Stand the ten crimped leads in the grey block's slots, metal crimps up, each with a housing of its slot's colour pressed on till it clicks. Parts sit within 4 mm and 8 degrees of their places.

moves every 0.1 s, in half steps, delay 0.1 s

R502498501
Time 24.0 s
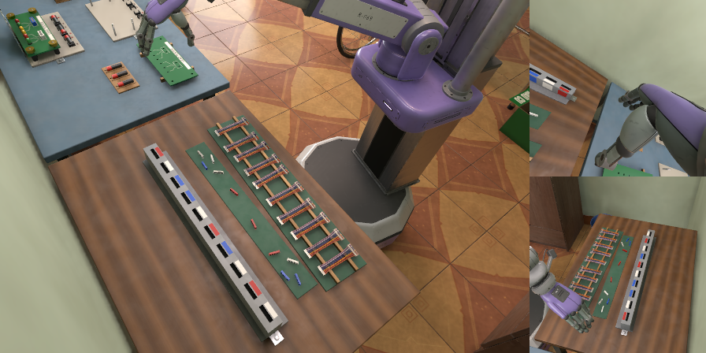C554 R449639448500600500410500457093t515490622i521603619m504605623r487605619l472601598e495597468

Rm500499500
Ri498500500m500485501r500493502l500498501
Ri496500500m500461494r500464501l501481507
Ri495500500m501443477r501442485l504457503
Rm502450466r503440464l509440481
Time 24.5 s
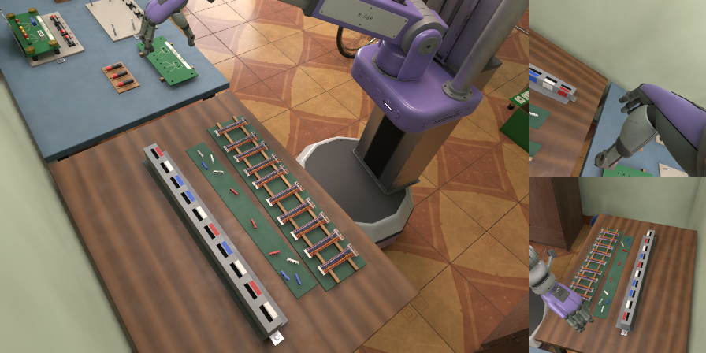C554 R449639448500600500410500457085t515490622i518603619m504576621r487581623l472589604e496597468

Rm502472471r504463462l509453467
Rm501490485r503485473
Rm501497494r501497492l502496488
Rr500499497l502499498
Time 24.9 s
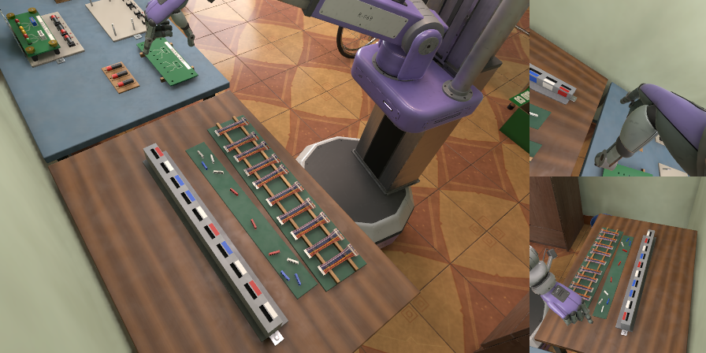C554 R449639448500600500410500457065t515490622i516603619m506537589r491532582l481533574e496597468

R501494503r500500498l501499498
R501480503e500482500
R501462503l501499498e500464500
R500446500r500500498l501500498e498448499
R500440500e498442499
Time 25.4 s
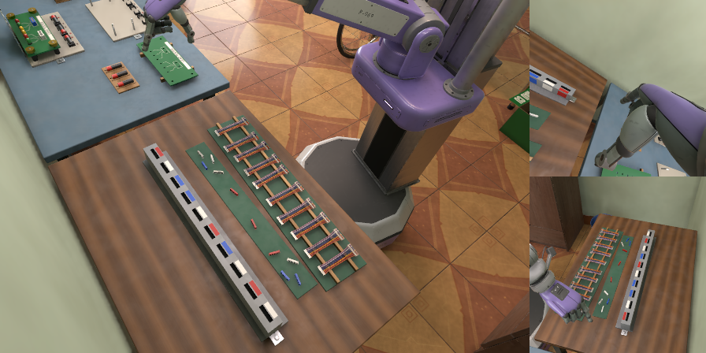C554 R449635448500600500410500457064t515490622i516603619m507536587r491532580l481532572e496593468

R502438501e498442499
R501444503e500446500
R501454503e500454500
R501470503e500470500
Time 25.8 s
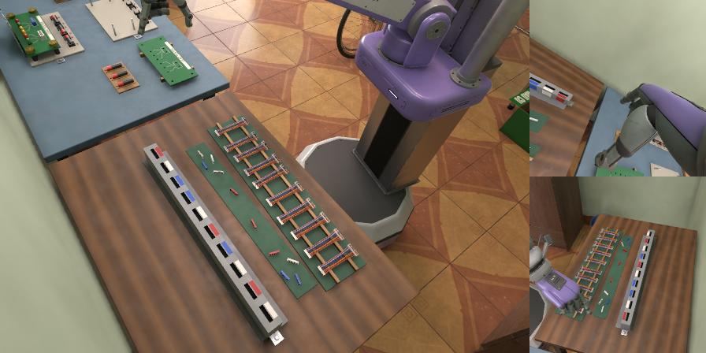C554 R449625448500600500410500457064t515490622i516603619m507536587r491532579l482532570e495582468

hold
hold
hold
hold
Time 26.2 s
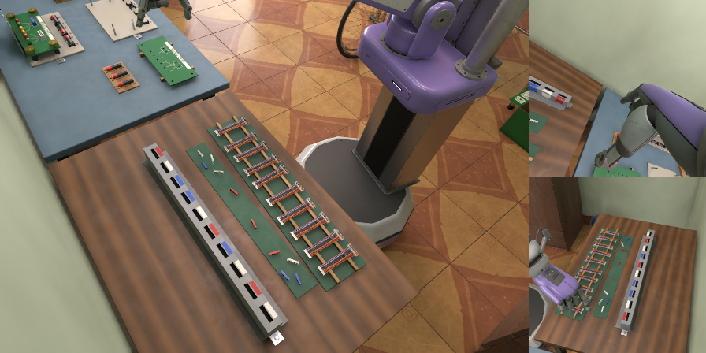C554 R449621448500600500410500457064t515490622i516603619m507536587r491532579l482532570e496579468

hold
hold
B505496500
B515489500
B527481500
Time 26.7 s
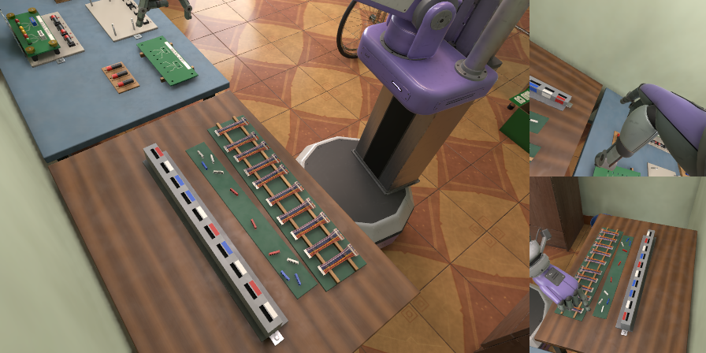C554 R449620448500600500410500457064t515490622i516603619m507536587r491532579l482532570e495579468

B537474500
B544467500
B549464500
B552462500
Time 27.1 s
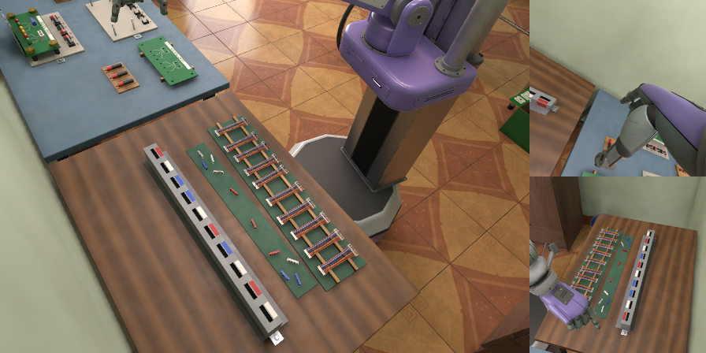C554 R431620451500600500410500457064t515490622i516603619m507536587r491532579l482532570e478579471

B551463500
B546466500
B540471500
B531477500
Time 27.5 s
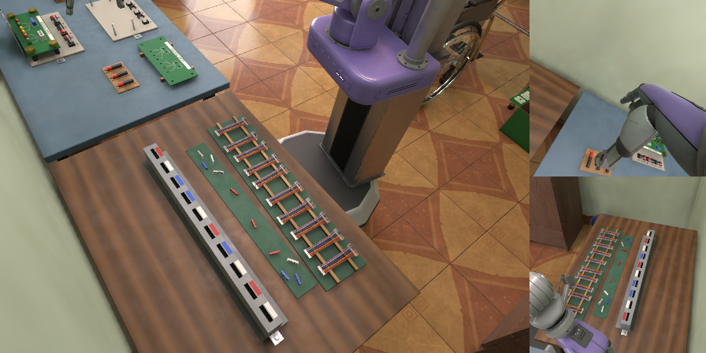C554 R405621456500600500410500457064t515490622i516603619m507536587r491532579l482532570e452579476

B521485500
hold
hold
hold
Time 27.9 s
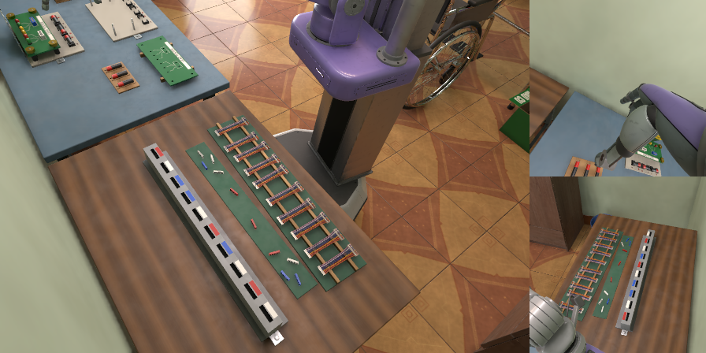C554 R394621458500600500410500457064t515490622i516603619m507536587r491532579l482532570e441578478

hold
hold
hold
hold
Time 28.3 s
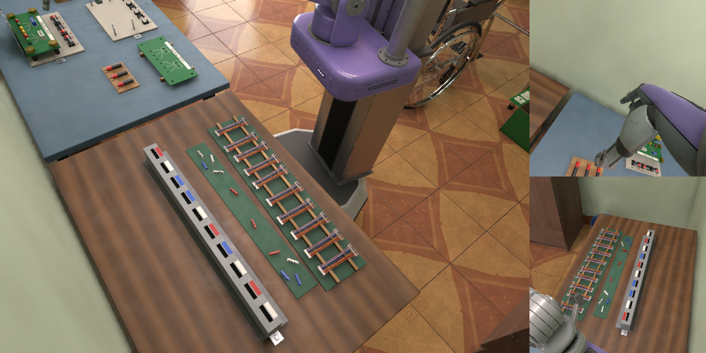C554 R394620458500600500410500457064t515490622i516603619m507536587r491532579l482532570e441579478

R505514491500498500500t500502500i500499500
R510528478500496500500t500505500i499496501
R517538455500490500500t500509500i499493502
R523538438500486500500t500510500i500491503
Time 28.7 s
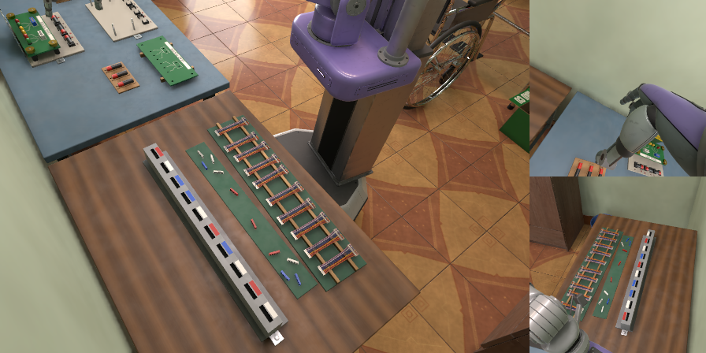C554 R395624455500600500410500455059t515494622i515601619m507536587r491532579l482532570e442581477

R532538418500482500500t500510499i500490501
R537536407500482500500t500510493i500492498
R546534399500480500500t500511487i500492492
R549532398498478499500t500509487i500492487
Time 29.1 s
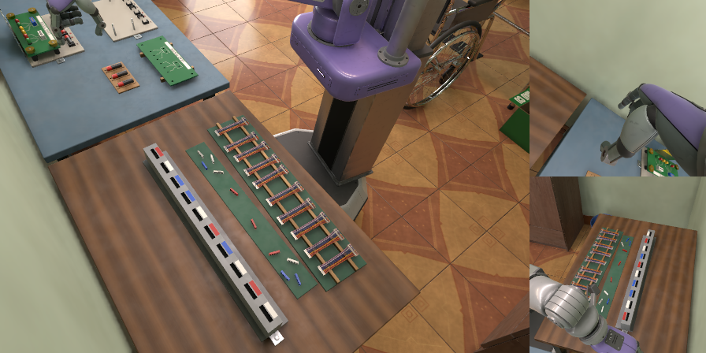C554 R401631439500600501416501445039t515508618i515588620m507536587r491532579l482532570e445587466

R555530398498478499500t501509491i501491487
R558528401498478499500t501509494i501490491
R562528403498478499500t502510496i502490496
R563526405498478499500t501510498i501490499
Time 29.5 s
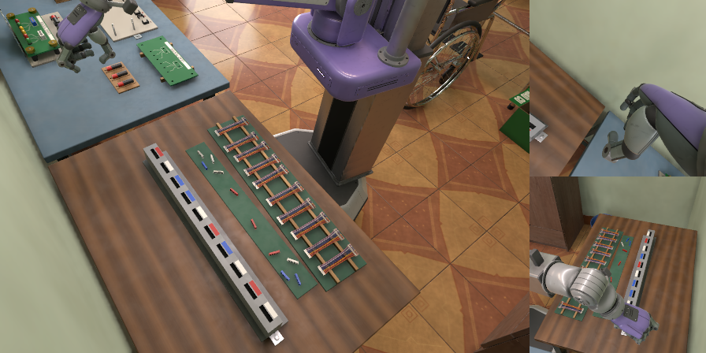C554 R412638419500600501425501434021t516520606i516576606m507536587r491532579l482532570e451593452

R568524409498478499500t501506499i501495500
R572524410500478500500t500502500i500495500
R575522413500478500500i501496500
R577522414498478499500t500501500
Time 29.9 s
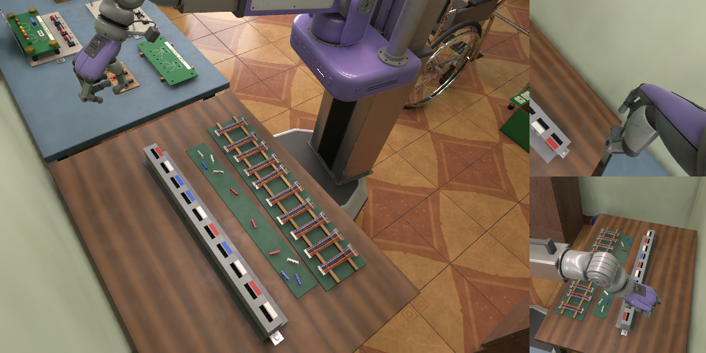C554 R425643401500600501436501423010t517527604i517568605m507536587r491532579l482532570e460597439

R580522419498478499500t500503500
R584522420498478499500t500501499i500497499r500499499
R589522424498476499500t501506497i501492496m500499497r500499496l501499498
R589522429498478499500t500501500i499500500m499500500r500500499l500500501
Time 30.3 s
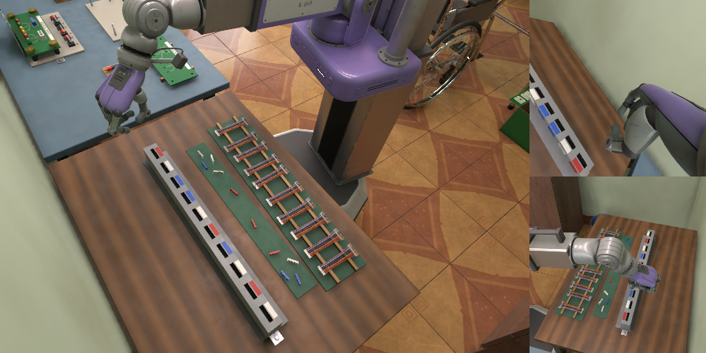C554 R441648385500600501448501415006t517529604i518564605m507536587r491531578l482532570e470601427

R592522432498478499500i499503501
R594522434498478499500t500499501r500500501
R597522437498478499500
R599520443498478499500
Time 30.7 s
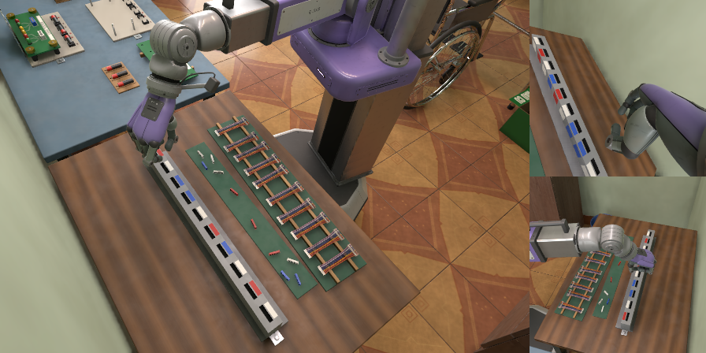C554 R458653371500600500461500408005t517530604i518565605m506536587r491531578l482532571e481605418

R603520446498478499500
R603522450501478498500
R604522453501478498500
R608522456500476500500
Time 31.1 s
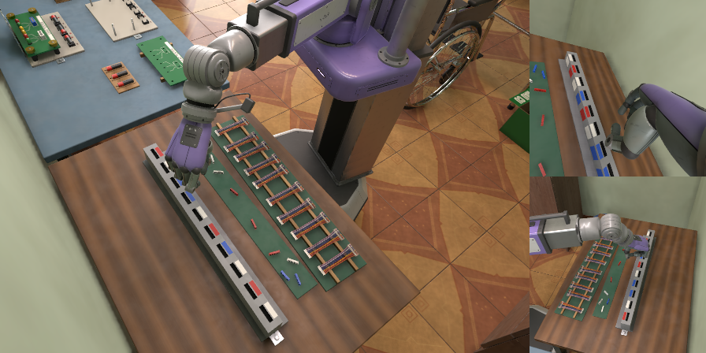C554 R478657360500600501475501403005t518531604i518565605m506536587r491531578l482532571e495609409

R610522461498476499500
R609524465498478499500
R609526469499478497500
R611526472499478497500
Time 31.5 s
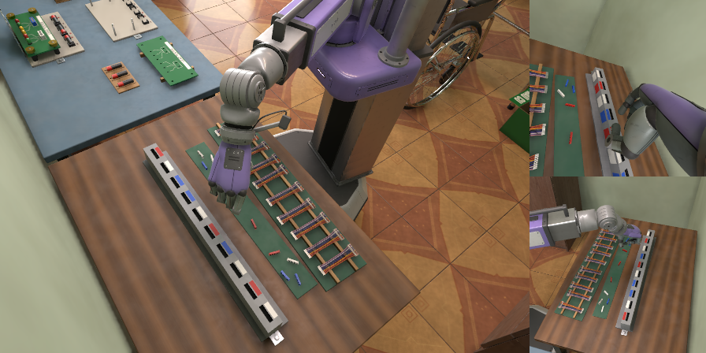C554 R499662352499600500490500401005t518531604i518565605m506536587r491531578l482532571e508613403

R604524478499480497500
R596524484498482499500
R584524488500482500500
R572524492500484500500
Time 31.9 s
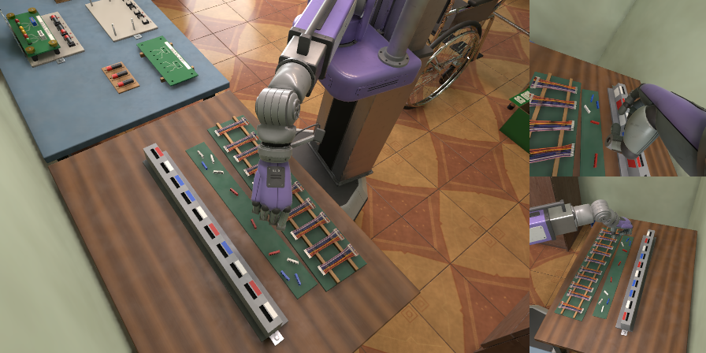C554 R519667348499600500503500400005t518531604i518565605m506536587r491531578l482532571e522617399

R556524496501488498500
R540524499499492497500
R523514499
hold
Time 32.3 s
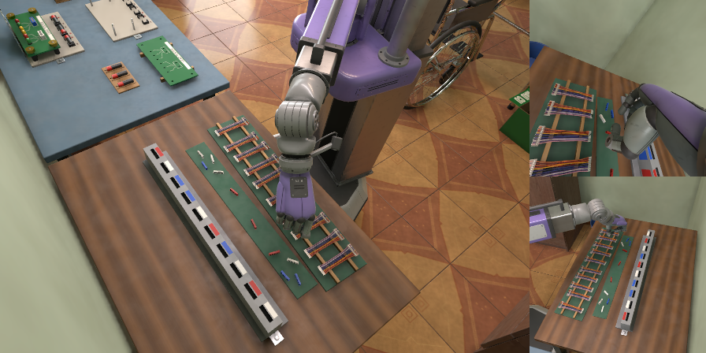C554 R529672346500600500510500401005t518531604i518565605m506536587r491531578l482532571e530621398

hold
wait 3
R497498503
hold
R499498504
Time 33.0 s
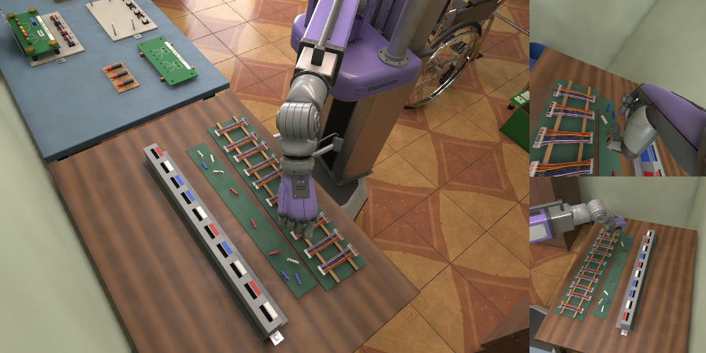C554 R530672346500600500511500401005t518531604i518565605m506536587r491531578l482532571e530622398

hold
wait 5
R504490501500492494500
R511486499503484486500
R520496498505476479500
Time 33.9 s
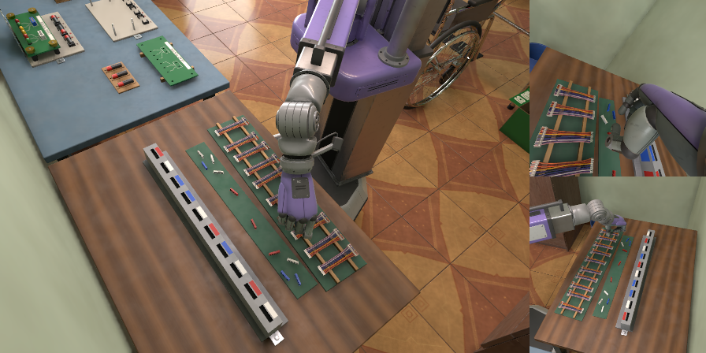C554 R530672347501600500512500401005t518531604i518565605m506536587r491531578l482532571e530622398

R529512495506472475500
R537532496507470473500
R540544494509472473500
R540554494508472475500
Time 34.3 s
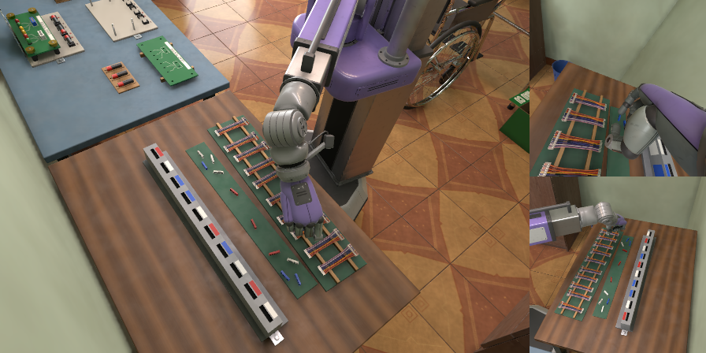C554 R536674346516599505529500404005t518531604i518565605m506536587r491531578l482532571e524624393

R536556493510474476500
R529554495510476478500
R522548497508478482500
R513540498508480484500
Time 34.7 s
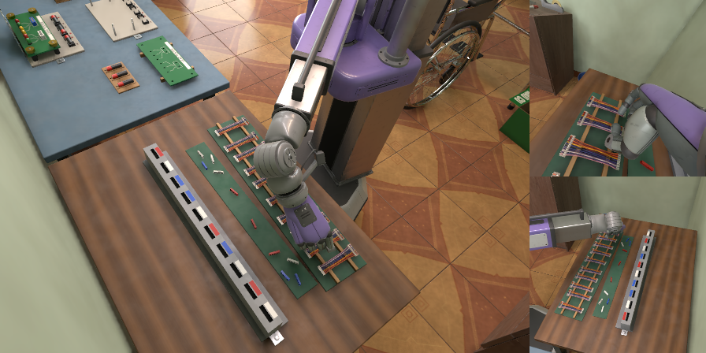C554 R543684345529594515546501411005t518531604i518565605m506536587r491531578l482532571e521635384

R507532498506484487500
R502518501504490493500
hold
hold
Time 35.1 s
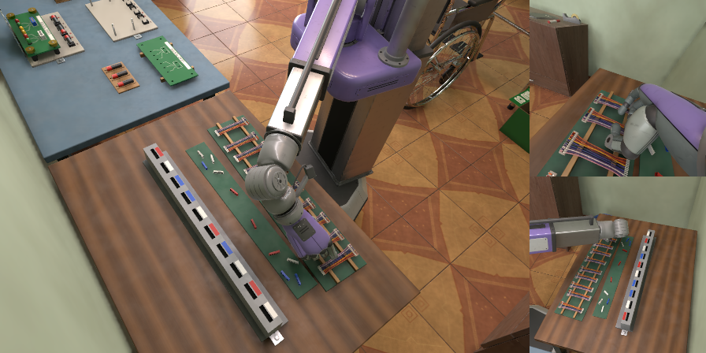C554 R545691344535591523555500417005t518531604i518565605m506536587r491531578l482532571e518643378

hold
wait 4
R500512500504502501500
R500524500508502503500
R500528500
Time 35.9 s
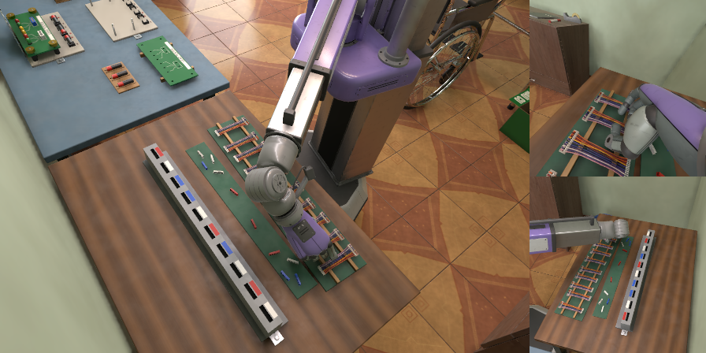C554 R545693345534591524555502416005t518531604i518565605m506536587r491531578l482532571e518644378

R500520500
R499510502
R499506502
hold
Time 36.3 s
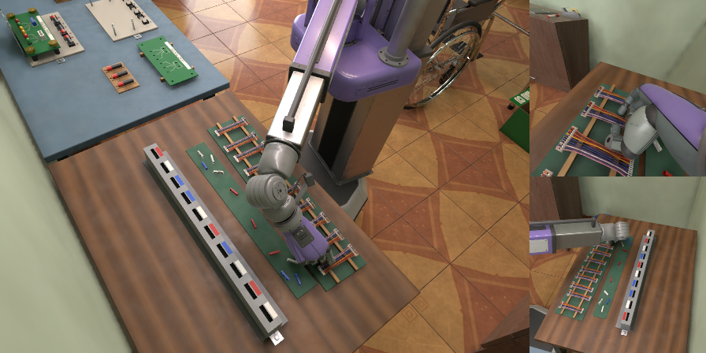C554 R545696344534590526555504416005t518531604i518565605m506536587r491531578l482532571e518647376

hold
Rt500502500i500498500
Rt500505500i501495499
hold
Rt500499500i500499500
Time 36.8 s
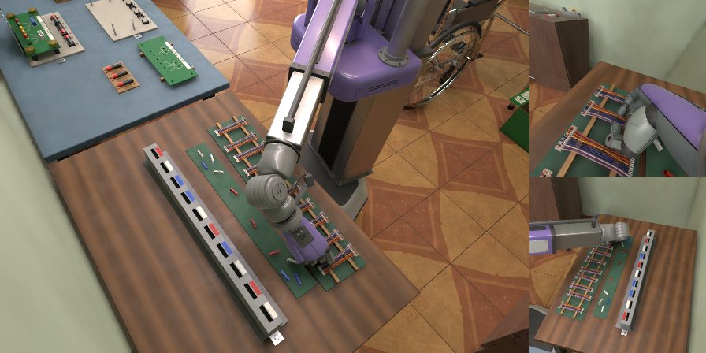C554 R545697344534590526555504416002t518532604i518563605m506536587r491531578l482532571e518647377

Rt500500499i500499499m501500498r500499497l501500498
Rm501499497r500499496l501500497
Rt500502499m500499496
Rm500499497r500499497l501500498
hold
Rr500500498
R499492502m500500499r500500498
R499482502
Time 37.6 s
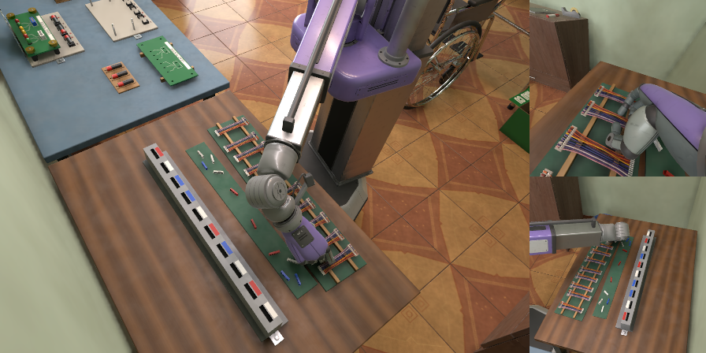C554 R545697344534590526555504416001t518533604i518563604m507535582r492530574l482532566e518647377

R500466500496500507500
R499450496490498518500i500498500l501500500
R496440492483496526500
R494438487479496531500t500502501i500498500m500501505r500501504l500501505
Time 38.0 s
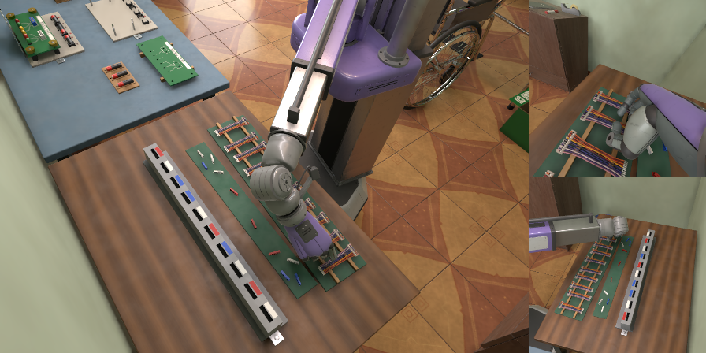C554 R545690344527594523555504417000t518534603i519561604m507535581r492530574l482532566e520642377

R491440482476496534500t500504501i501496500
R487444477476496534500i501496499
R482448471476496534500t500504500i501496499
R482456471479496531500i500495499
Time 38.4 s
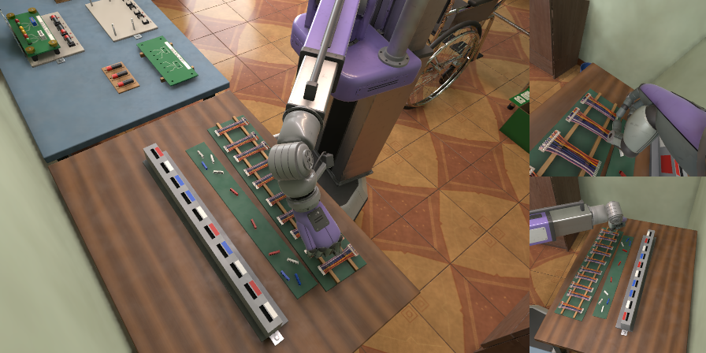C554 R543681340508599510556504417000t518537604i519558604m507536586r492531578l482532570e527629380

R489474482487498519500t500502500i500496499
R494490494493500508500t500502500
Rt500503500
hold
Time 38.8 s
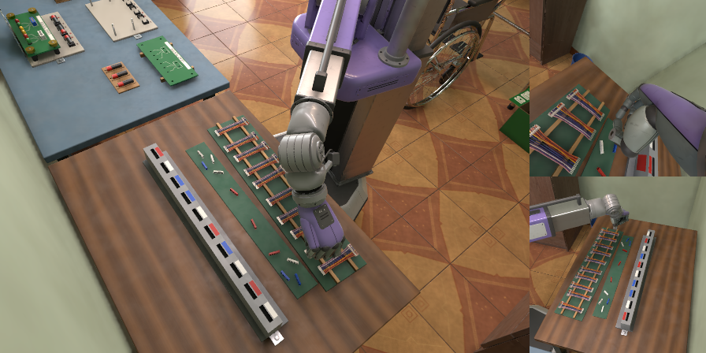C554 R540675335494600500557504418000t518540604i520553603m507536586r492531578l482532571e530623380

R499498502t500503500
hold
Rt500499498i500498499l501500500
Rt500499498m500500498r500499497l501500498
Rm500499497r500499496l501499497
Rm500499496
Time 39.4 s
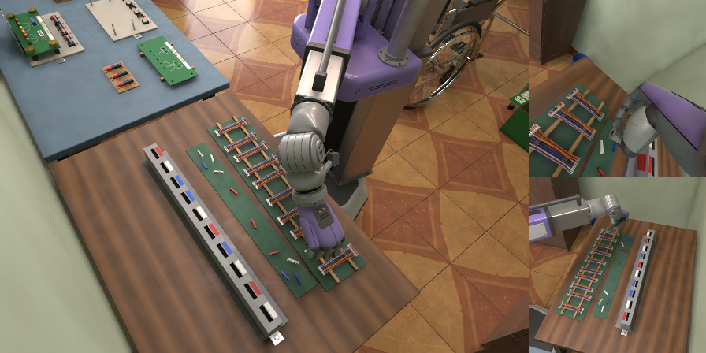C554 R539675335494600500557503418000t517540604i520553603m507536586r492531578l482532570e530624381

Rr500499497l501500498
Ri500499499
R501494504503500497500
R504486508509500486500t500497502i499505501m500500502r499500501l500500502
R506490515514500477500t500493501i498510502m500501503r499501503l500501502
